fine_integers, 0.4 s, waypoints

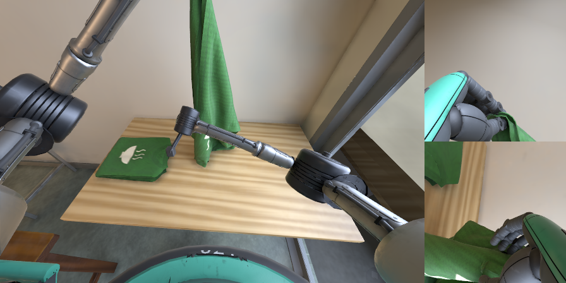R 531 99 1073, 50 -39 -77, 61 79 0, 45, tips 15 17 124, 21 77 125, 4 77 125, -12 78 121, -28 80 109. L 589 56 1502, 85 0 -53, -53 0 -85, 0, tips 15 -39 125, 22 -50 126, 4 -49 126, -12 -47 121, -28 -49 109. Base. Head 3 46. Camera 85 4 1465, 69 4 -72, 5 -100 0
53086,9867,107345,7988,23359,-2934,4549,1474,1694,12444,2083,7744,12504,399,7741,12514,-1245,7768,12138,-2758,8033,10947,58864,5563,150168,-16085,16044,-8868,0,1525,-3857,12490,2208,-5030,12564,408,-4944,12576,-1240,-4731,12133,-2781,-4858,10924,0,0,0,507,7981

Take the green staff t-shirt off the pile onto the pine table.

53074,9865,107353,7988,23358,-2933,3063,1477,2477,12446,2082,6994,12504,401,6884,12513,-1245,6914,12141,-2762,7326,10947,58770,5575,150112,-16075,16037,-8873,0,2170,-8246,9872,1745,-2488,11170,520,-3647,11842,-1239,-4724,12132,-2776,-4854,10925,4,28,1,501,7982
